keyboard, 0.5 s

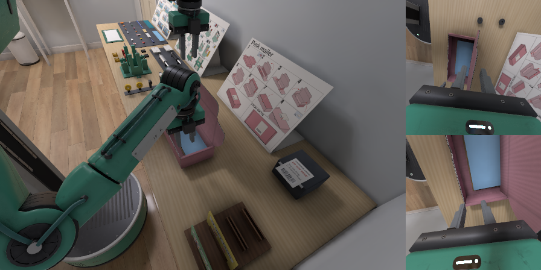R -31 451 390, 3 100 1, 90 -4 44, 34. L -32 276 614, -1 100 0, 89 1 45, 30. Base. Camera 569, 4 74 68, 100 -5 0

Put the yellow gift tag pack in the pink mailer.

R> d45 r7 s136 k1 j2
